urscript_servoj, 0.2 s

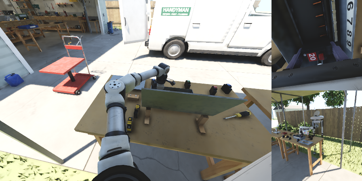R joints 3 94 94 71 86 87 46, 736 -393 57, 1 -1 -100, -86 50 -2, 76. Torso joints 641. Base. Head -20 41. Camera 251 -29 591, 71 -26 -65, -34 -94 0
servoj([0.0557, 1.6375, 1.6378, 1.2339, 1.4968, 1.5161, 0.8106])
rq_move(80)
set_torso([0.641])
set_base([0.000, 0.000, 0.0000])
set_head([-0.3447, 0.7086])

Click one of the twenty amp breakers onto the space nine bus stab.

servoj([0.0511, 1.6458, 1.6334, 1.2445, 1.4979, 1.5172, 0.7958])
rq_move(33)
set_base([0.000, 0.000, 0.0002])
